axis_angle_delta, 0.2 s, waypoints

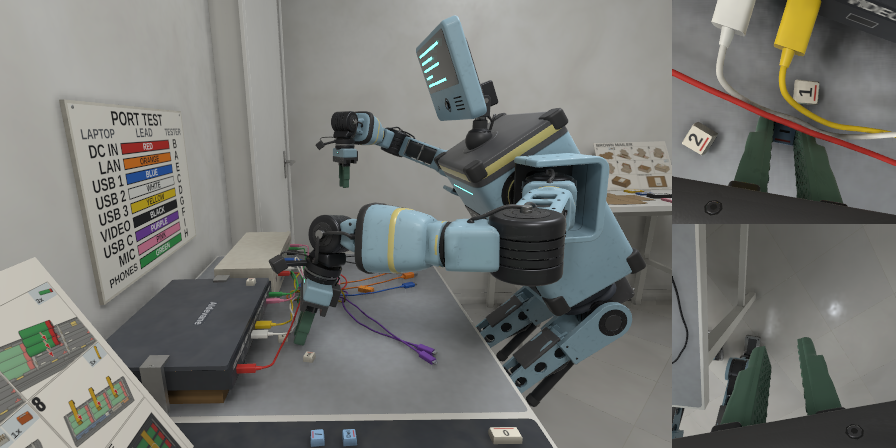R 511 -260 207, 3 2 -100, 35 -94 0, 23. L 602 402 16, 33 4 -94, 10 -100 -1, 18. Base. Camera 514 1049 398, 2 -97 -25, -100 -2 -3

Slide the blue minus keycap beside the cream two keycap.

right position: 0.0 0.0 0.0; rotation: -0.08 -0.89 -0.46 0.5
left position: -0.7 1.0 0.2; rotation: 0.00 0.00 -1.00 15.6; gripper: 1.3
base: 0.0 0.0 0.0
